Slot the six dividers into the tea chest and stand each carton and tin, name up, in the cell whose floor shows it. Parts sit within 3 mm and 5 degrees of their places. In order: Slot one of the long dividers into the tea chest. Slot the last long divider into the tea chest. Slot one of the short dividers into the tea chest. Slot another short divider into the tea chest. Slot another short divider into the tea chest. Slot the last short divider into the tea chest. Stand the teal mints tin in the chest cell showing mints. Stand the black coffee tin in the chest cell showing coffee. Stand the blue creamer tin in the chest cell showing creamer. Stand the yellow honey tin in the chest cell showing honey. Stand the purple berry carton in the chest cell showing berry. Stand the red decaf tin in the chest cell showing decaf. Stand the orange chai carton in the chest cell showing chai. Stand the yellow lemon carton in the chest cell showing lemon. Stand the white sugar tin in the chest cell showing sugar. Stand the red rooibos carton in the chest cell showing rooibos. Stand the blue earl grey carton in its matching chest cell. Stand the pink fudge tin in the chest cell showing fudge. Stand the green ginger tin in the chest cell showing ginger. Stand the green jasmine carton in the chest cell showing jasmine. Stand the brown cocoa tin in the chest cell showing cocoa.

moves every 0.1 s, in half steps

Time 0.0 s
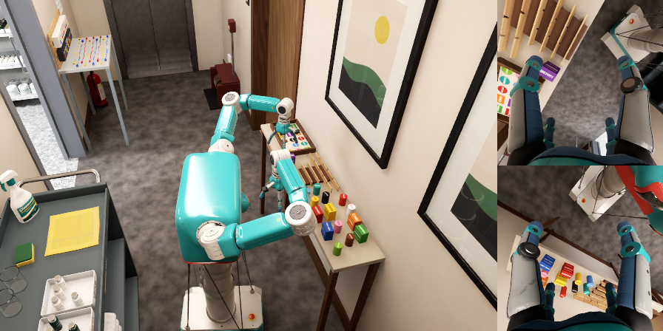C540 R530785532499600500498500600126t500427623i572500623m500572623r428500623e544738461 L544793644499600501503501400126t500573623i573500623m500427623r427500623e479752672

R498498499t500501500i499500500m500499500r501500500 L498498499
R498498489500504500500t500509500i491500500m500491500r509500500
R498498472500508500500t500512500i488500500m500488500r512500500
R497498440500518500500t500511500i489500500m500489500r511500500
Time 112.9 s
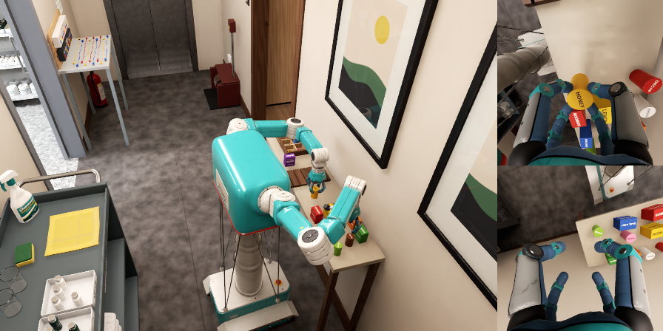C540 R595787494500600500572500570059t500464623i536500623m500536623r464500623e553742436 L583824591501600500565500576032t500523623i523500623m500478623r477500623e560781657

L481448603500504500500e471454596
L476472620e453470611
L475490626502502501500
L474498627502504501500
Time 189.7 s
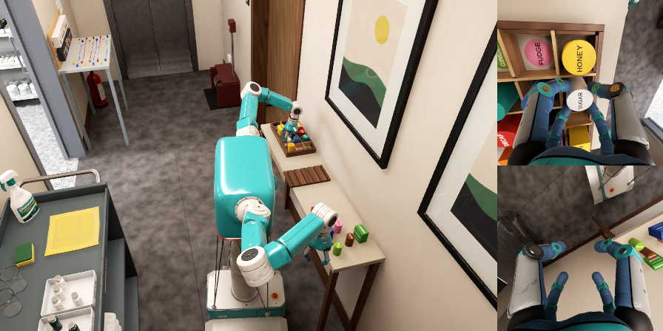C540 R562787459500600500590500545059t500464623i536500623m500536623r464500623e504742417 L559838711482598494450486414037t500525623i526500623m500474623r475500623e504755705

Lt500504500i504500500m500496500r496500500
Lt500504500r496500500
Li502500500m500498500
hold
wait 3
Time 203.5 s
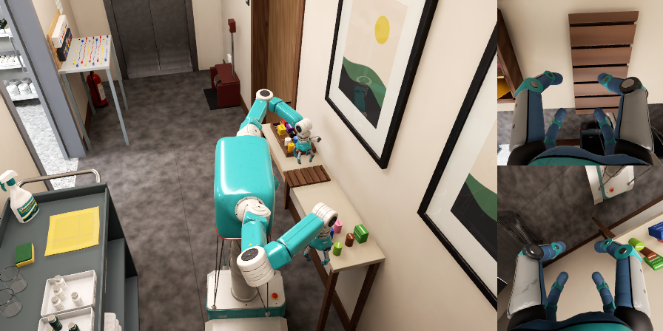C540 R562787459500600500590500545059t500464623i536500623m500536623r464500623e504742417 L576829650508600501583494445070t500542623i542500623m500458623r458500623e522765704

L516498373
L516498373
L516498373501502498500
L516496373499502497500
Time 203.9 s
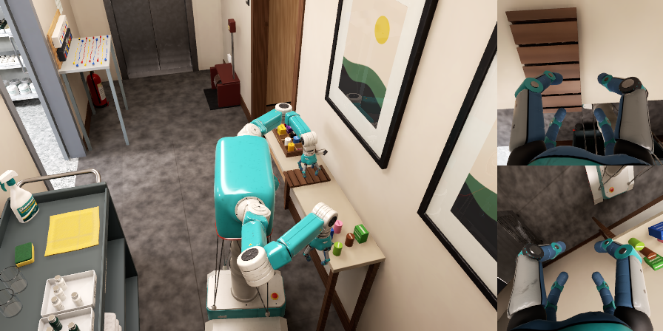C540 R562787459500600500590500545059t500464623i536500623m500536623r464500623e504742417 L580829625509600502582493444070t500542623i542500623m500458623r458500623e548779691

L515498372499502497500
L515498372499502497500
L515498372499502497500
L515498372499502497500
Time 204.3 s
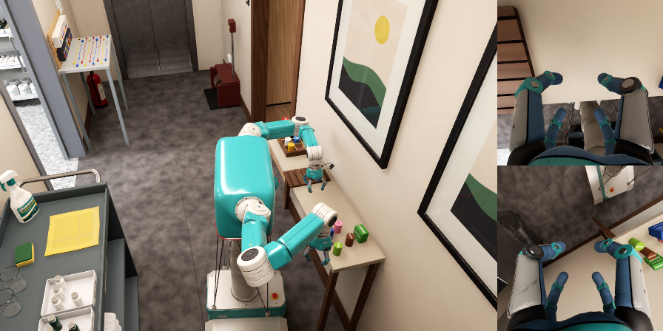C540 R562787459500600500590500545059t500464623i536500623m500536623r464500623e504742417 L584829597511599502581492443070t500542623i542500623m500458623r458500623e568785667

L514496374499502497500
L514496374499502497500
L516498373499502497500
L516498373499502497500
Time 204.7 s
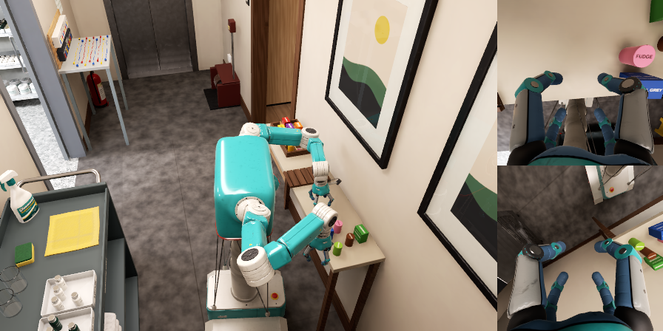C540 R562787459500600500590500545059t500464623i536500623m500536623r464500623e504742417 L589829566513599502581491441070t500542623i542500623m500458623r458500623e577785639

L514498374499504497500
L512500383
L512502397499502497500
L509504426
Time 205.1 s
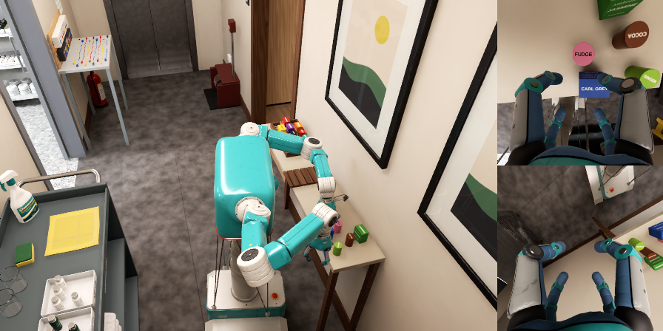C540 R562787459500600500590500545059t500464623i536500623m500536623r464500623e504742417 L592829541515599503579490440070t500542623i542500623m500458623r458500623e577782614

L504506455
L503504478
L500500493
hold
hold
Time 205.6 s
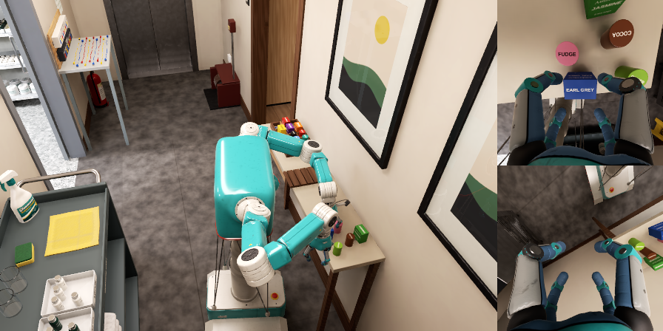C540 R562787459500600500590500545059t500464623i536500623m500536623r464500623e504742417 L593831537515599502579489440070t500542623i542500623m500458623r458500623e576782607

hold
L500514500
L501532498t500496500i496500500m500504500r504500500
L499534497t500495500i495500500m500505500r505500500
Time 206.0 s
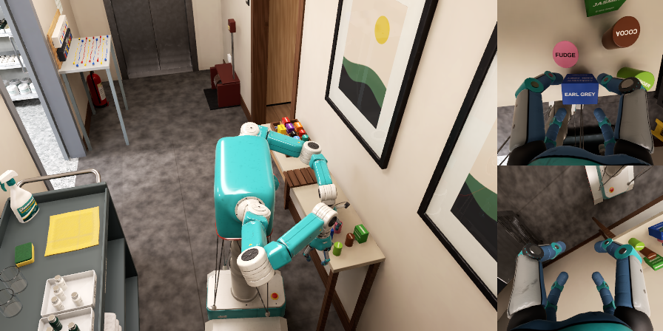C540 R562787459500600500590500545059t500464623i536500623m500536623r464500623e504742417 L593835537515599502579489440067t500540623i540500623m500460623r460500623e575783607

L498528499t500495500i495500500m500505500
L498516499t500495500i495500500m500505500r505500500
Lt500495500i495500500m500505500r505500500
Lt500495500i495500500m500505500r505500500
Lt500499500i498500500m500502500r501500500
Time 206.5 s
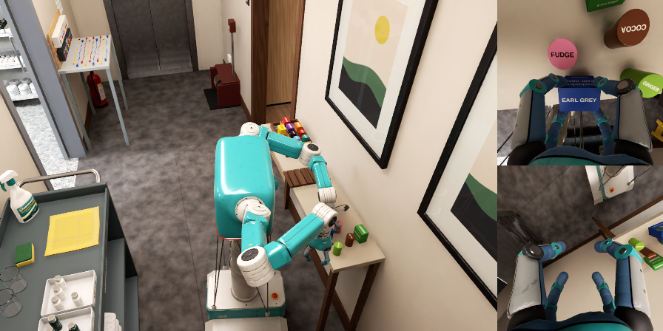C540 R562787459500600500590500545059t500464623i536500623m500536623r464500623e504742417 L593839537515599502579489440056t500534623i535500623m500465623r465500623e575786607

Lt500496498i493500498m500507498r506500498
Lt500492498i488500497m500512497r512500497
Lt500490497i486500496m500514496r514500496
Lr513500497
